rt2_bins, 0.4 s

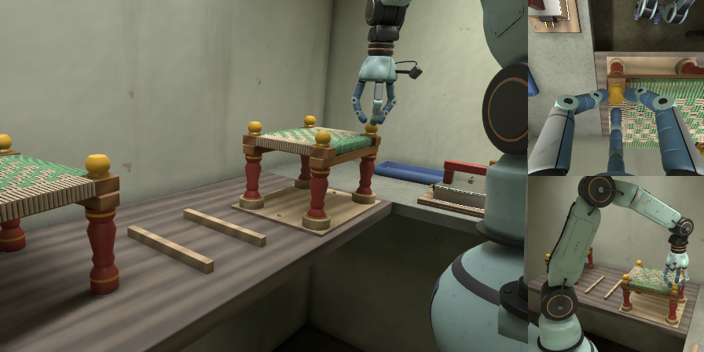R 378 -263 223, 0 0 -100, 37 93 0, 28, tips 0 -21 147, 19 11 146, -19 11 146. Base. Camera -147 621 322, 69 -68 -25, -69 -72 5

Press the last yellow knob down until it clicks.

0 127 126 123 128 128 128 239 128 135 125 120 123 124 136 123 124 128 128 128
